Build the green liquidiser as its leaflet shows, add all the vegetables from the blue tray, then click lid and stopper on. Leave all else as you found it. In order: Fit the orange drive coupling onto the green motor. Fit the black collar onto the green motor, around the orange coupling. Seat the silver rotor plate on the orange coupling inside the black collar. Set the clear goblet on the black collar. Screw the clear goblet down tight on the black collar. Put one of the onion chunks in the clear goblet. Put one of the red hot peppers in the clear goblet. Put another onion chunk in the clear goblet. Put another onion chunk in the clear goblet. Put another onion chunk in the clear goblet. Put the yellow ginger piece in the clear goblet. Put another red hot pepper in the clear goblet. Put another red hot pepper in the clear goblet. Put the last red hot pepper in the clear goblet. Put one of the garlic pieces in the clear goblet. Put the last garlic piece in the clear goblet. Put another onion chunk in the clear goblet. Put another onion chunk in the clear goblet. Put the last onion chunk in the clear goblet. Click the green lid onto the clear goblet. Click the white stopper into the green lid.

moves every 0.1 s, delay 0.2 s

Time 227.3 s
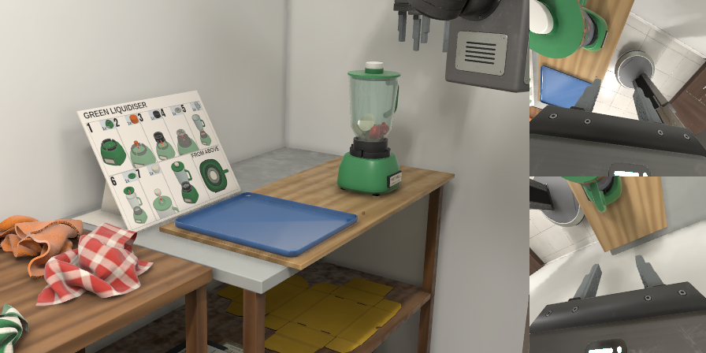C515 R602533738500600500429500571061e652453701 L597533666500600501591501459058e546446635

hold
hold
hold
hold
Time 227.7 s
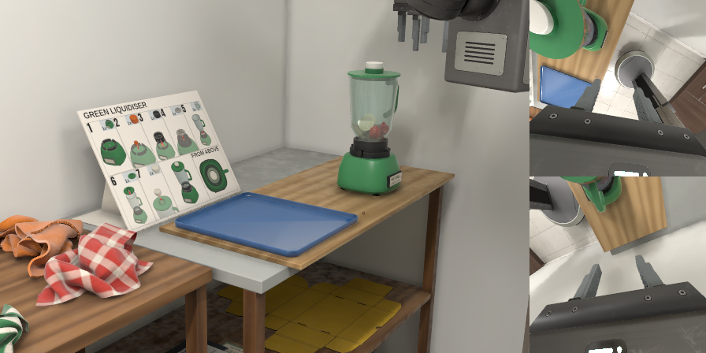C515 R601533738500600500429500571061e652453701 L597533666500600500591500459058e546446635

hold
hold
hold
hold
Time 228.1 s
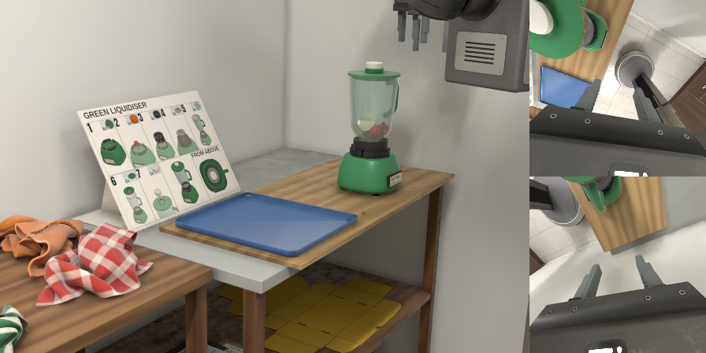C515 R601533738500600500429500571061e652453701 L597533666500600500591500459058e546446635

hold
hold
hold
hold
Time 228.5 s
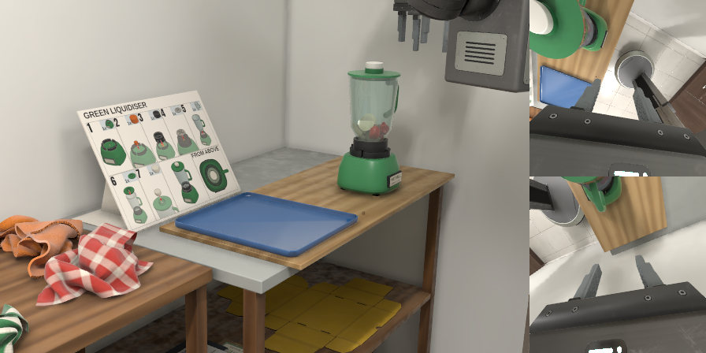C515 R601533738500600500429500571061e652453701 L597533666500600500591500459058e546447635

hold
hold
hold
hold
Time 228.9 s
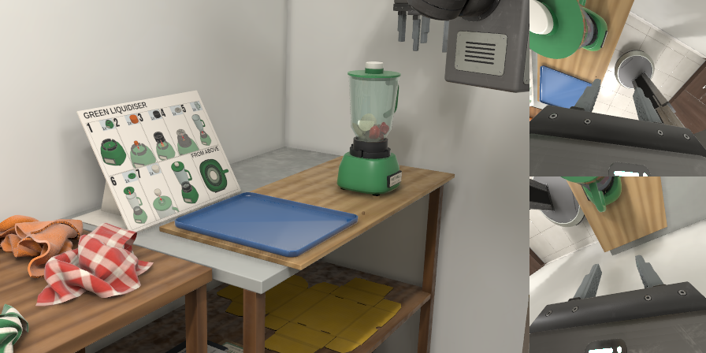C515 R601533738500600500429500571061e652453701 L597533666500600500591500459058e546447635

done
